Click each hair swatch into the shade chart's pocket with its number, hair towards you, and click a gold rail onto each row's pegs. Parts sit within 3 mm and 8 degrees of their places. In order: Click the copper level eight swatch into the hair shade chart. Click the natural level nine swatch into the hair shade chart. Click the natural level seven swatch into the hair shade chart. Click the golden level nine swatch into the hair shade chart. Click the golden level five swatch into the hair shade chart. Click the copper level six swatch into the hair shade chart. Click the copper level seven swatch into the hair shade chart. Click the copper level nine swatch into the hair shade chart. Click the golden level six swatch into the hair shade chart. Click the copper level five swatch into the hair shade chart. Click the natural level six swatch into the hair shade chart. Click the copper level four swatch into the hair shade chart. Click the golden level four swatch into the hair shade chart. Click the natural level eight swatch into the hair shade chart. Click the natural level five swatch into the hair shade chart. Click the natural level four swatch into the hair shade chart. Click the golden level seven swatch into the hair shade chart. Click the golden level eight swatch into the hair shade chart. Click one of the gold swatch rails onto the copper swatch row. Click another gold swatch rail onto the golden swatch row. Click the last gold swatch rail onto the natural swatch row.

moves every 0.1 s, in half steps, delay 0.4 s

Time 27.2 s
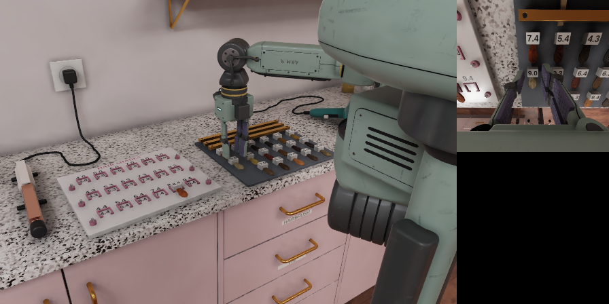C527 R505608467500600500585500553032e589551436

R500506500
hold
hold
R500500498500500500480
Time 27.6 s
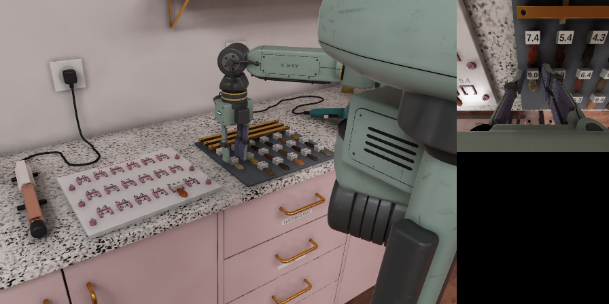C527 R505611467500600500585500552032e589552436

hold
R500500500
hold
hold
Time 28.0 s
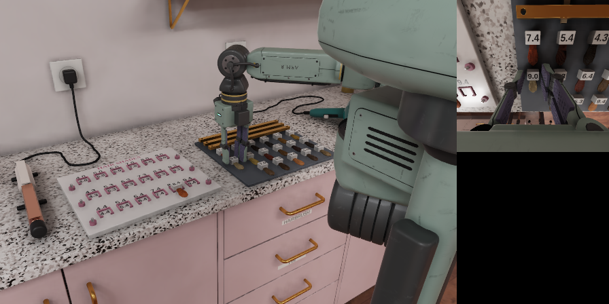C527 R505612467500600500585500552032e590552436

hold
hold
hold
R500484500
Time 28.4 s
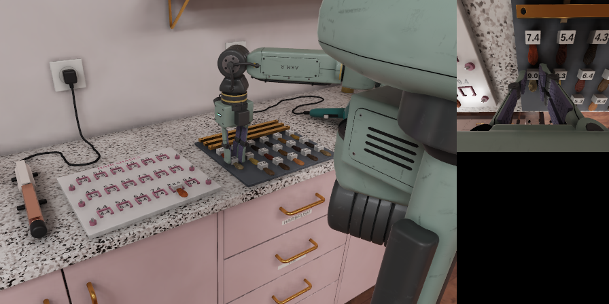C527 R505612467500600500585500552022e590552436

R496466501
R477456503
R452458504500498500500
R423470506500496500500
